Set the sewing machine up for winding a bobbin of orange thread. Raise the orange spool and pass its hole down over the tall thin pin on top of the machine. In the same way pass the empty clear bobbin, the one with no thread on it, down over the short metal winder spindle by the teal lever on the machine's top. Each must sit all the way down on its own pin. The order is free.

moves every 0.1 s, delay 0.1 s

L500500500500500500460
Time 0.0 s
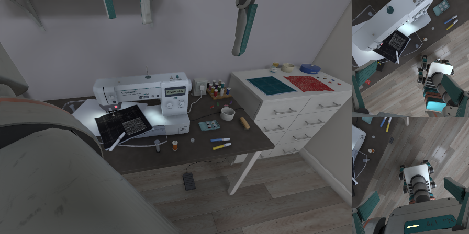C542 R537519292500600500580500439144e594479235 L463518375500600500580500439144e402482325

L498503498500501499460
L495509496501502498460
L489518491501505497460
L483529486503508494460
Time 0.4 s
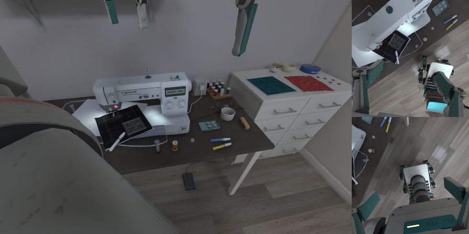C542 R537519292500600500579500439144e594479235 L462521374502600501578499438103e398485325

L478540481504511492460
L476549478505513491460
L478556477505514492500e448579506
L482560477504514493500
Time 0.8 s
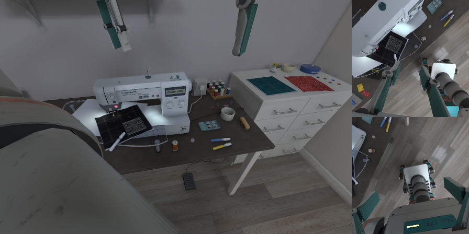C542 R537519292500600500579500439144e594479235 L455534368511599505570496428046e384498325

L490558481503514495500
L496552486503512497500
L500546489502511499500
Re500500500 L505546491502511500500e515581526
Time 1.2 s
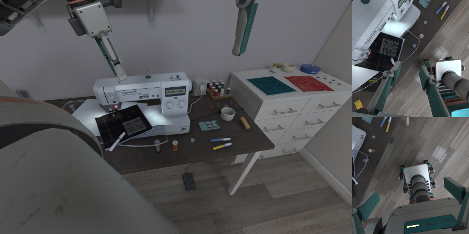C542 R537519292500600500579500439144e594479235 L451553362519598508557496418046e372529329

L511553493502512501500e515568517
L515561495501513503500e506547504
L521562497501513504500e504527501
L527558501501514504500e509518506
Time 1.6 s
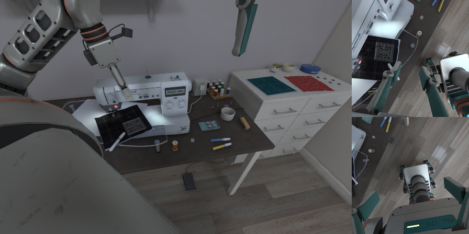C542 R537519292500600500579500439144e594479235 L455572360519598507545498411046e376554335

L532552505501513504500e517518514
L534547507501513503500e524522518
L538545509501513504500e533526523
L542545511501514505500e539524526
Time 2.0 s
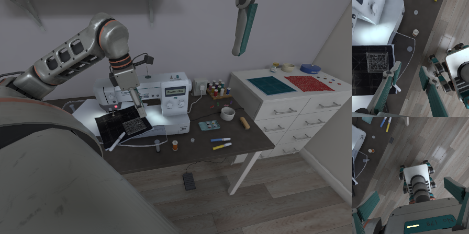C542 R537519292500600500579500439144e594479235 L466590361515599506530501405046e381561339

L545548512500514506500e543520527
L545550513500514506500e542516524
L543552512499515506500e541513521
L540553511499515507500e543513519
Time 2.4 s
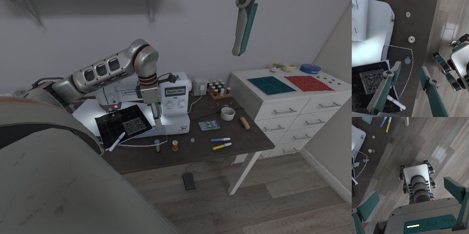C542 R537519292500600500579500439144e594479235 L483609365507600502511502401046e399570350

L536556510499515507500e539514515
L532558510499514506500e537516511
L525556509499513504500
L518552506500512501500
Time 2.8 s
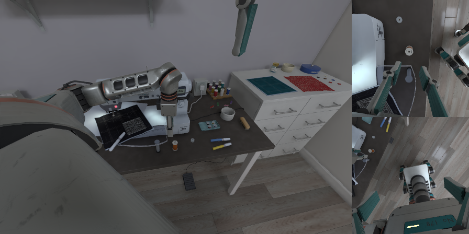C542 R537519292500600500579500439144e594479235 L495629368500600500493500400046e412575354

L510541504500509500500
L504529503501506499500
L501516502
hold
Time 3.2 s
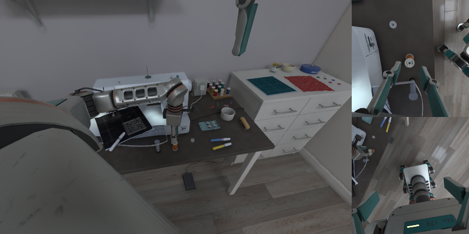C542 R537519292500600500579500439144e594479235 L497641369500600500484500401046e415580353

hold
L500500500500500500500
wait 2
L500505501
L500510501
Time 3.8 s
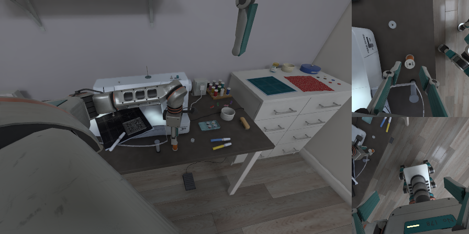C542 R537519292500600500579500439144e594479235 L497641369500600500484500401046e415580353

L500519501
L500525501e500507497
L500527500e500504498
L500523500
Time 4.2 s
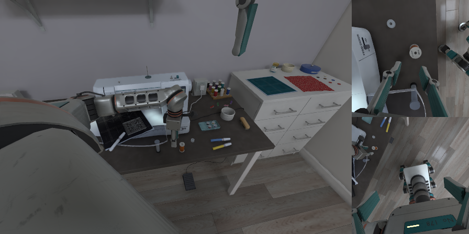C542 R537519292500600500579500439144e594479235 L497649369500600500484500401046e415583352

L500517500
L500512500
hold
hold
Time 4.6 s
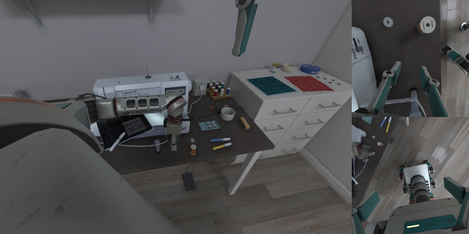C542 R537519292500600500579500439144e594479235 L497654369500600500484500401046e415584351

hold
hold
L506500499
L513500497
L524500493
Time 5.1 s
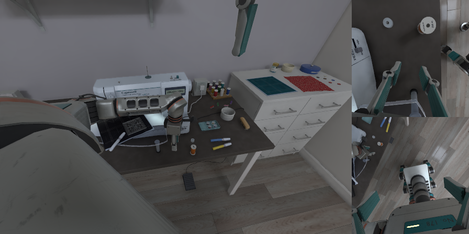C542 R537519292500600500579500439144e594479235 L499654369500600500484500401046e417584352

L532500491e529499509
L538500489e535498509
L539500489e537499508
L537500490e534500506
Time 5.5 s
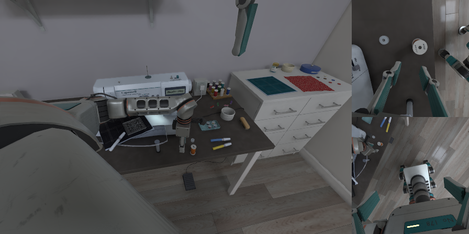C542 R537519292500600500579500439144e594479235 L509654366500600500484500401046e424585354

L532500491e530497506
L524499494
L516500496
L508500498
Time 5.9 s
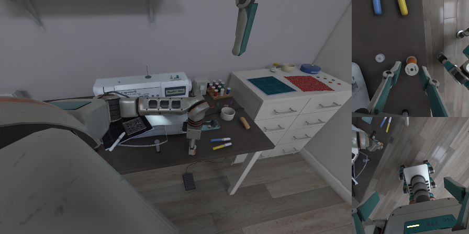C542 R537519292500600500579500439144e594479235 L520654363499600500484500401046e436584356

hold
hold
L500500500
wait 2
L500500500500500500473
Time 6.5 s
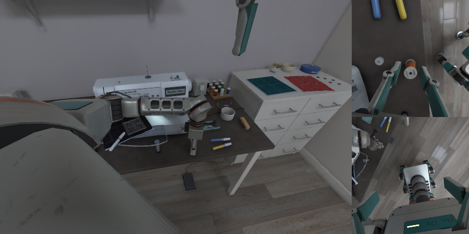C542 R537519292500600500579500439144e594479235 L521654363500600500484500401046e437584356

hold
hold
hold
hold
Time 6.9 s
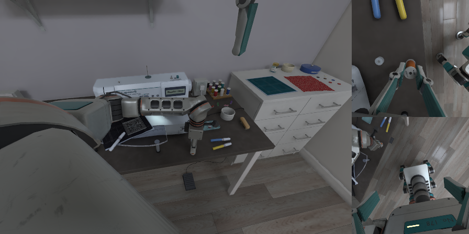C542 R537519292500600500579500439144e594479235 L521654363500600500484500401026e437584356

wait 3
L500494500
L500486500
L500472500
L499460501
L496448504
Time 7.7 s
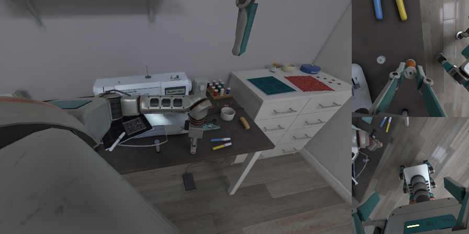C542 R537519292500600500579500439144e594479235 L521650363500600500484500401026e437582357

L493441507
L490437511
L487437513
L484438517
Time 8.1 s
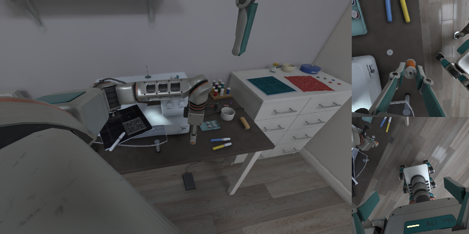C542 R537519292500600500579500439144e594479235 L519628366500600501484501401026e434568361

L483439519
L481439521
L481440522
L480440522
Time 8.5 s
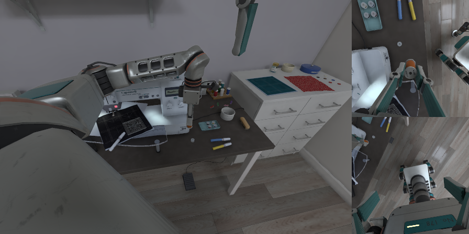C542 R537519292500600500579500439144e594479235 L513606372500600500484500401026e430556363

L480441522
L480440522
L480441522
L478441524e492457496
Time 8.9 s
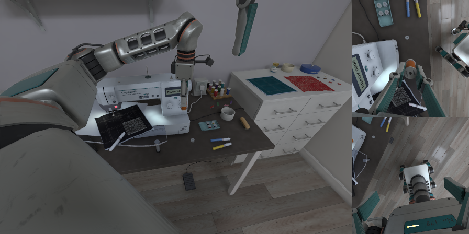C542 R537519292500600500579500439144e594479235 L506586380500600500484500401026e426542363

L477443525e492454494
L474446529
L471450531e490458490
L467456536e491463490
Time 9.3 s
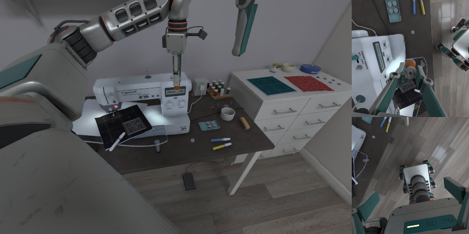C542 R537519292500600500579500439144e594479235 L498566389500600500484500401026e423528360

L463463540
L460474545
L457485547
L456493549
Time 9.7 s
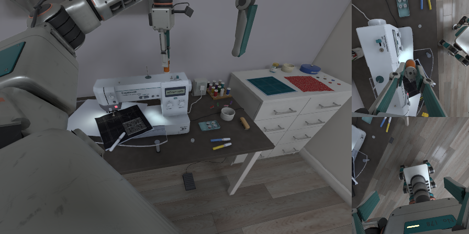C542 R537519292500600500579500439144e594479235 L487555401500600499484499401026e421520358

L456498549
L457500548
L460501544
L467503536
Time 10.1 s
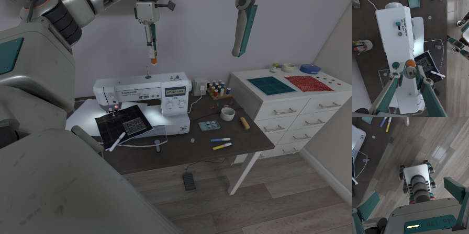C542 R537519292500600500579500439144e594479235 L472553418501600499484499401026e421517357

L476505528
L485507517
L493507509
L498506503
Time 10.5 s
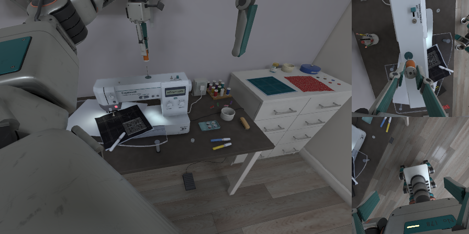C542 R537519292500600500579500439144e594479235 L462555429500600500484500401026e425517358

L500503501
hold
hold
L501504500
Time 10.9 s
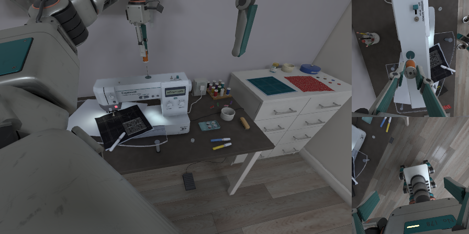C542 R537519292500600500579500439144e594479235 L461556429500600500484500401026e425517358

L501508500
L501512500
L501512501
L500510500
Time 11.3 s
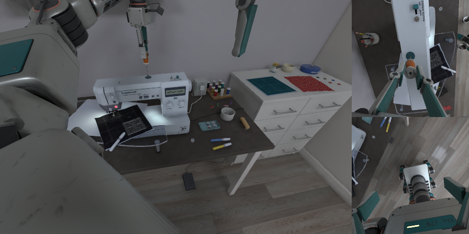C542 R537519292500600500579500439144e594479235 L462559429500600500484500401026e424519358

L500507500
L500505500
L500505500
L500505500
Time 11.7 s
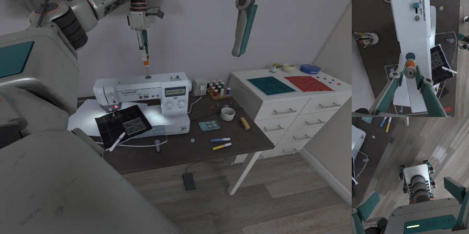C542 R537519292500600500579500439144e594479235 L462561430500600500484500401026e423521359

L500505500
L500504500
hold
hold
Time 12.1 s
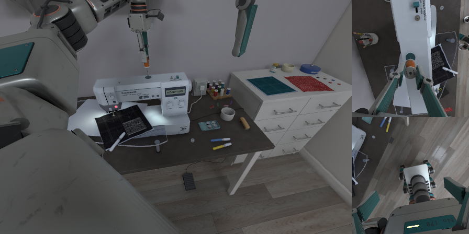C542 R537519292500600500579500439144e594479235 L462563430500600500484500401026e423521359

hold
L500506500
L500513500
L500521500
L500525500
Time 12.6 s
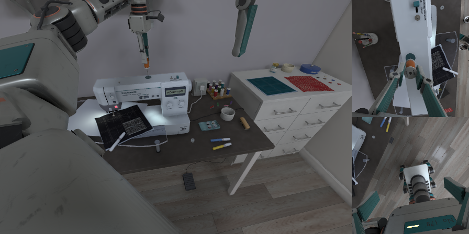C542 R537519292500600500579500439144e594479235 L462565430500600500484500401026e421524359

L499527500
L500526500
L500520500
L500514500
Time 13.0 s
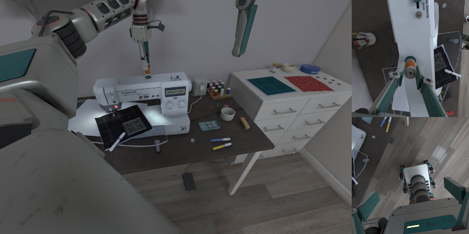C542 R537519292500600500579500439144e594479235 L462574430500600500484500401026e419529360

L500507500
hold
hold
hold
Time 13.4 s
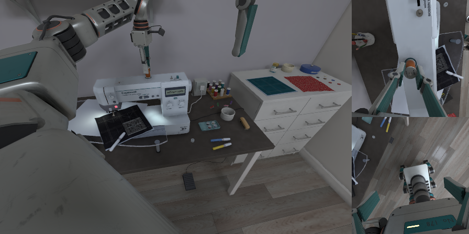C542 R537519292500600500579500439144e594479235 L462577430500600500484500401026e418530360

L500501500500500500514
hold
hold
hold
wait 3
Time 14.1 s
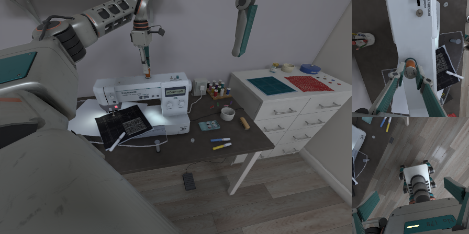C542 R537519292500600500579500439144e594479235 L462577430500600500484500401038e418530360

hold
hold
hold
L500493500
L500485500
